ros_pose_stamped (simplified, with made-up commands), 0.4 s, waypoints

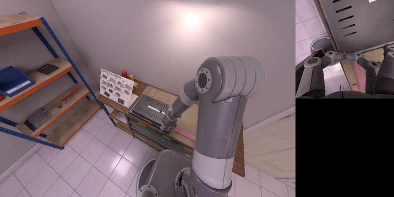R 382 211 940, 6 8 -100, 93 -36 3, 1, tips 0 -14 158, 30 116 164, 0 11 160, -30 114 164. Base. Head 28 52. Camera 6 192 1743, 54 29 -79, 47 -88 0
pose: {position: {x: 0.3822, y: 0.2114, z: 0.9400}, orientation: {x: -0.824, y: -0.565, z: -0.048, w: 0.014}}
gripper: {position: 0.0014}
thumb: {thumb_x: 0.0000, thumb_y: -0.0141, thumb_z: 0.1577}
index: {index_x: 0.0303, index_y: 0.1156, index_z: 0.1640}
middle: {middle_x: 0.0000, middle_y: 0.0106, middle_z: 0.1603}
ring: {ring_x: -0.0303, ring_y: 0.1144, ring_z: 0.1645}
base: {forward: 0.0000, left: 0.0000, turn_left: 0.000}
head: {pan: 0.488, tilt: 0.907}

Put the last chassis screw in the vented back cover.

pose: {position: {x: 0.3829, y: 0.2116, z: 0.9353}, orientation: {x: -0.824, y: -0.565, z: -0.048, w: 0.018}}
gripper: {position: 0.0000}
thumb: {thumb_x: 0.0000, thumb_y: -0.0126, thumb_z: 0.1570}
index: {index_x: 0.0303, index_y: 0.1155, index_z: 0.1641}
middle: {middle_x: 0.0000, middle_y: 0.0087, middle_z: 0.1588}
ring: {ring_x: -0.0303, ring_y: 0.1145, ring_z: 0.1644}
head: {pan: 0.485, tilt: 0.907}
